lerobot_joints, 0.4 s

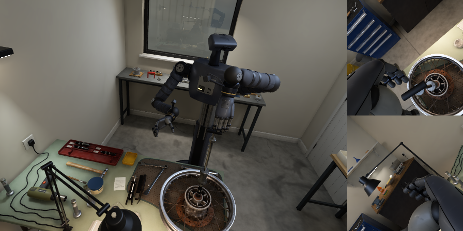R joints 26 23 -49 113 -32 -55 149, 597 -30 480, 71 70 -9, 70 -71 -2, 78, tips 15 0 124, 21 93 126, 4 93 125, -12 94 122, -28 95 107. L joints 124 33 -108 66 102 -91 46, 614 243 676, -33 -10 -94, -90 -27 34, 56, tips 15 -11 125, 21 -79 125, 4 -85 125, -13 -86 122, -28 -87 109. Torso joints 923. Base. Camera 1362 394 1157, -75 -38 -54, -50 86 11
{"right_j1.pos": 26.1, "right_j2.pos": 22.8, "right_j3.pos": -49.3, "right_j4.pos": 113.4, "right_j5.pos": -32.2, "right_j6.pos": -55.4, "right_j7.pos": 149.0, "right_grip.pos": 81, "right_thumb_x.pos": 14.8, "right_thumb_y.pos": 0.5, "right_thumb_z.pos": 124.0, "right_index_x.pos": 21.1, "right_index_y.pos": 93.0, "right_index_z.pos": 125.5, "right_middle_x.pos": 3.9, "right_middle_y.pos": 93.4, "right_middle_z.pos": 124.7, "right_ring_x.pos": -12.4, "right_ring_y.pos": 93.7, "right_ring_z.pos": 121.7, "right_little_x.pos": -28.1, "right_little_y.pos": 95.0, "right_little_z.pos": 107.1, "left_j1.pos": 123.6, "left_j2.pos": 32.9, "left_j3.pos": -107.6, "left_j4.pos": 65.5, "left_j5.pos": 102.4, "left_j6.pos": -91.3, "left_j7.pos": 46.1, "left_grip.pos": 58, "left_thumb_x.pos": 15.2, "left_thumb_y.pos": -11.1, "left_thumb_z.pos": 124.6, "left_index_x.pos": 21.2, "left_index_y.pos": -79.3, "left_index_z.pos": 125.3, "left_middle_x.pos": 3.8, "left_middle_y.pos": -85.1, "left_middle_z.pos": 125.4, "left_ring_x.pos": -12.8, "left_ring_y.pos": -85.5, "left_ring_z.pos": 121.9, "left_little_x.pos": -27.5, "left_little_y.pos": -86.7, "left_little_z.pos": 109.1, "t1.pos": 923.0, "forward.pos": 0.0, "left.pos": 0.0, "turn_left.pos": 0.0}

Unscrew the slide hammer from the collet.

{"right_j1.pos": 26.1, "right_j2.pos": 22.8, "right_j3.pos": -49.3, "right_j4.pos": 113.4, "right_j5.pos": -32.2, "right_j6.pos": -55.4, "right_j7.pos": 149.0, "right_grip.pos": 81, "right_thumb_x.pos": 15.0, "right_thumb_y.pos": -0.2, "right_thumb_z.pos": 124.3, "right_index_x.pos": 21.2, "right_index_y.pos": 92.9, "right_index_z.pos": 125.1, "right_middle_x.pos": 4.0, "right_middle_y.pos": 93.5, "right_middle_z.pos": 124.3, "right_ring_x.pos": -12.6, "right_ring_y.pos": 94.0, "right_ring_z.pos": 121.2, "right_little_x.pos": -28.1, "right_little_y.pos": 94.9, "right_little_z.pos": 107.1, "left_j1.pos": 122.7, "left_j2.pos": 33.7, "left_j3.pos": -107.7, "left_j4.pos": 67.0, "left_j5.pos": 101.7, "left_j6.pos": -90.1, "left_j7.pos": 46.9, "left_grip.pos": 38, "left_thumb_x.pos": 15.6, "left_thumb_y.pos": -27.7, "left_thumb_z.pos": 122.2, "left_index_x.pos": 20.7, "left_index_y.pos": -65.7, "left_index_z.pos": 123.8, "left_middle_x.pos": 3.8, "left_middle_y.pos": -74.5, "left_middle_z.pos": 125.1, "left_ring_x.pos": -12.8, "left_ring_y.pos": -72.0, "left_ring_z.pos": 121.9, "left_little_x.pos": -27.5, "left_little_y.pos": -74.4, "left_little_z.pos": 109.1, "t1.pos": 923.0, "forward.pos": 0.0, "left.pos": 0.0, "turn_left.pos": 0.0}
